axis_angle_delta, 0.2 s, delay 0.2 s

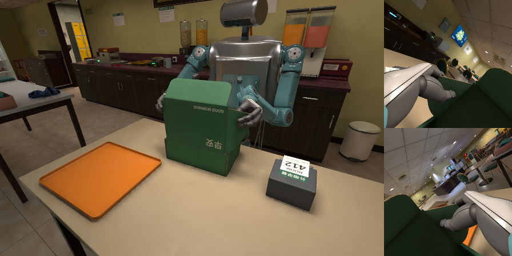R 598 -200 210, 94 31 -15, 31 -95 0, 12, tips 15 39 124, 21 66 125, 4 66 126. L 626 71 210, 86 -49 -15, -49 -87 0, 9, tips 16 -41 125, 21 -65 126, 4 -64 126. Base. Camera 1181 153 458, -82 -35 -45, -38 92 -3

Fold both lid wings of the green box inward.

right position: -0.8 0.4 0.1; rotation: 0.84 -0.51 0.21 0.1; gripper: 0.2; thumb: 0.0 0.7 -0.3; index: 0.0 -0.5 -0.1; middle: 0.0 -0.5 -0.2
left position: -0.8 -0.3 0.1; rotation: 0.82 0.40 -0.42 0.2; gripper: 0.0; thumb: 0.1 -1.1 -0.5; index: 0.0 1.1 -0.3; middle: 0.0 0.6 -0.2
base: 0.0 0.0 0.0
